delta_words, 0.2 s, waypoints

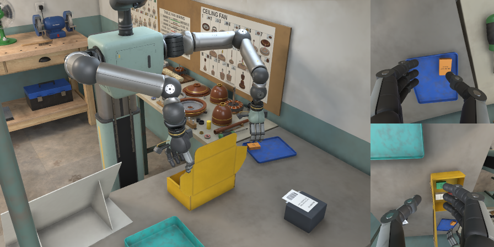R -13 783 1106, 12 98 13, -60 -3 80, 44, tips 0 -32 145, 23 30 146, 0 30 147, -23 30 146. L 333 929 1552, -1 100 -1, -11 1 99, 56, tips 0 37 145, 23 -36 146, 0 -36 147, -23 -36 147. Base. Camera 1834, 0 48 87, 100 0 0

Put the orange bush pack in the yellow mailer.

R right 0 tipaway 0 close 1t500500500i500500500m500500500r500500500 L right 27 down 2 away 27 ccw 6 open 1t500500500i500500500m500500500r500499500 B500500500
